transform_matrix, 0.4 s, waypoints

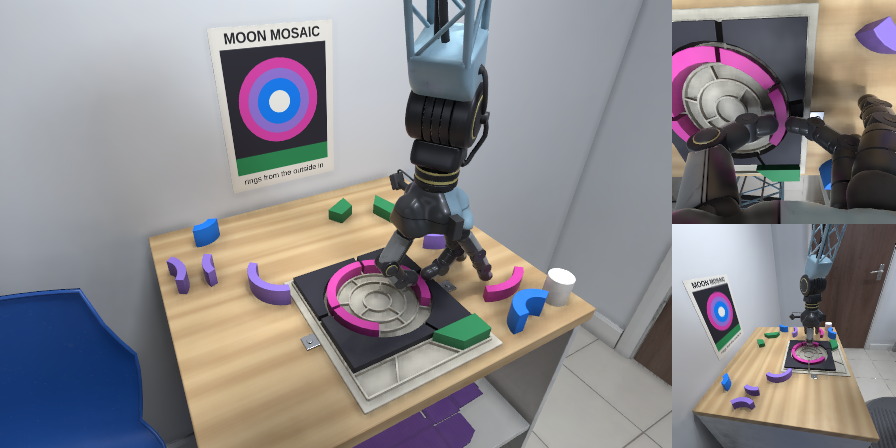R 606 -72 30, 1 1 -100, 9 -100 -1, 7, tips 0 -19 158, 30 103 172, 0 11 160, -30 108 170. Base. Camera 161 209 470, 80 -25 -55, -30 -95 -1
matrix: 0.996 0.092 0.007 0.606 0.092 -0.996 0.010 -0.072 0.008 -0.009 -1.000 0.030; gripper: 0.007; thumb: 0.000 -0.019 0.158; index: 0.030 0.103 0.172; middle: 0.000 0.011 0.160; ring: -0.030 0.108 0.170
base: 0.000 0.000 0.000

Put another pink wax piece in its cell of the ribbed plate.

matrix: 0.996 0.092 0.008 0.606 0.092 -0.996 0.010 -0.072 0.009 -0.010 -1.000 0.031; gripper: 0.006; thumb: 0.000 -0.020 0.158; index: 0.030 0.102 0.172; middle: 0.000 0.010 0.160
